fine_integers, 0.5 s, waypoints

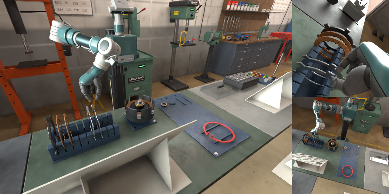R 585 -347 211, 1 3 -100, -3 -100 -3, 4, tips 15 33 124, 16 60 126, 6 44 74, -10 40 66, -22 39 59. Base. Camera 1167 -427 524, -75 45 -49, 50 86 2
58523,-34681,21075,-31139,490,-189,375,1521,3327,12441,1570,6045,12580,617,4358,7407,-977,3984,6593,-2172,3944,5922,0,0,0

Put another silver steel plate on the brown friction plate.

58821,-35396,16281,-31377,154,-58,405,1512,3340,12438,1549,6081,12577,576,4383,7345,-980,3976,6589,-2158,3945,5932,1,0,0
